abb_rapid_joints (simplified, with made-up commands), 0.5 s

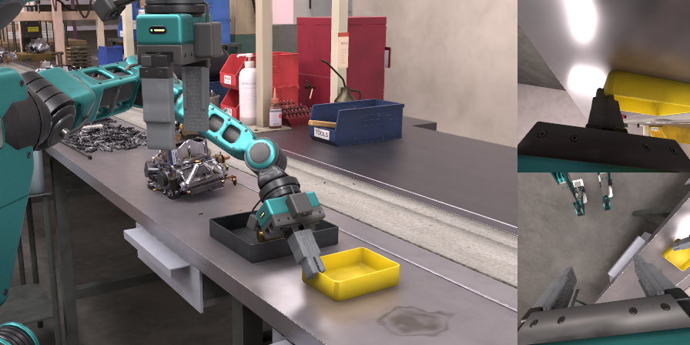R joints 124 5 -86 87 -56 98 -95, 342 54 308, 0 0 -100, 0 100 0, 94. L joints -35 94 12 109 119 -30 -48, 441 346 35, 49 -49 -72, 71 71 1, 2. Torso joints 124. Camera 609 -613 437, -25 94 -24, 97 26 -1
T_ROB_R: MoveAbsJ [123.8,5.2,-85.8,86.7,-56.4,98.2,-94.7], v10, fine, tool0;
T_ROB_R: g_MoveTo 94.0;
T_ROB_L: MoveAbsJ [-34.9,94.1,11.6,108.9,119.1,-29.6,-47.7], v10, fine, tool0;
T_ROB_L: g_MoveTo 2.3;
Set_torso [124.2];

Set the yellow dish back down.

T_ROB_L: MoveAbsJ [-36.1,94.6,12.2,108.6,120.9,-29.2,-49.0], v10, fine, tool0;
T_ROB_L: g_MoveTo 30.3;
